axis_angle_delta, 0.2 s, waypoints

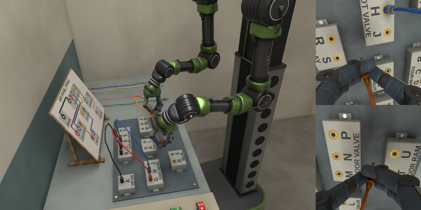R 427 -79 108, 6 16 -99, -100 3 -5, 0, tips 0 -10 144, 12 -1 143, -12 14 147. L 477 191 128, 14 -18 -97, 91 -36 20, 0, tips 0 8 145, 12 0 143, -12 -15 147. Base. Camera 684 941 822, -23 -81 -54, -95 30 -6

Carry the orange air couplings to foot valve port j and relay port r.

right position: 3.3 6.7 0.4; rotation: 0.78 -0.42 0.46 8.6; thumb: 0.0 1.1 -0.4; index: 0.0 -0.2 -0.1; middle: 0.0 -1.6 -0.7
left position: -2.3 1.9 0.0; rotation: -0.82 0.14 0.56 9.0; thumb: 0.0 -0.8 -0.3; index: 0.0 0.2 0.0; middle: 0.0 1.8 -0.7
base: 0.0 0.0 0.0
